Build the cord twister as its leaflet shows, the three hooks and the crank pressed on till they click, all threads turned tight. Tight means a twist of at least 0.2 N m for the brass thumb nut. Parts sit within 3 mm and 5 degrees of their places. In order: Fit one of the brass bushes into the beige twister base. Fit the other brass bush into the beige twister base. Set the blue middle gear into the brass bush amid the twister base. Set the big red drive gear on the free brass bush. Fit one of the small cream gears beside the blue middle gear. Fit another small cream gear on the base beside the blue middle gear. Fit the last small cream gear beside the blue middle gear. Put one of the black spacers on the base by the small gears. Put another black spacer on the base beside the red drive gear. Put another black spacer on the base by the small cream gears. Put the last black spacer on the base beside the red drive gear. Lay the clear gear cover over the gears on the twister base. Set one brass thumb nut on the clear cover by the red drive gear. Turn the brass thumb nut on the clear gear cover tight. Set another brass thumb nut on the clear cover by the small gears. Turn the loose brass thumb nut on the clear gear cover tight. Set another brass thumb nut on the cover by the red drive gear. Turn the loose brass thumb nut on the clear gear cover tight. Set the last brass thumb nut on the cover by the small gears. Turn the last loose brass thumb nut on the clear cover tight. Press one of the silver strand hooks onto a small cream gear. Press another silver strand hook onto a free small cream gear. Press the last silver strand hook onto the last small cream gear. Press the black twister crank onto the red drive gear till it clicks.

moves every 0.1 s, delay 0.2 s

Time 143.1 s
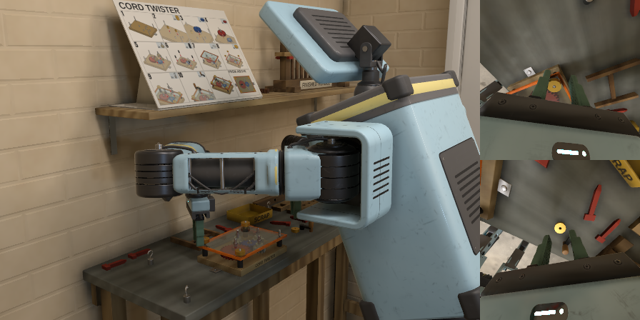C512 R543623614500600500490500599036e609557652 L470623560500600499476501597037e460556486

L504500515
L513500511
L525500508
L529500504
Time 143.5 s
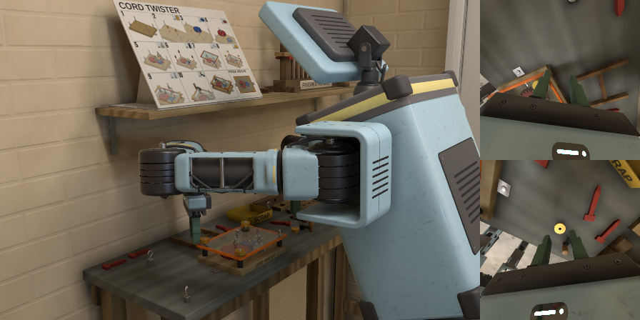C512 R543623614500600500490500599036e609557652 L468623567499600499476501597036e462557492

L520500498
L512500490e498497494
L507500483e496496487
L502500482
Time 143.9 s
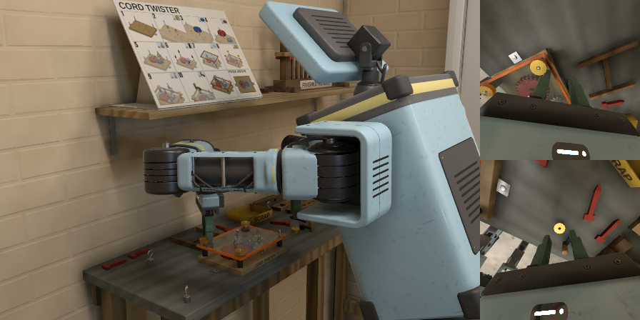C512 R543623614500600500490500599036e609557652 L477623569499600500476500597036e463557495

L496500486
L487500489
L475500491
L472500496
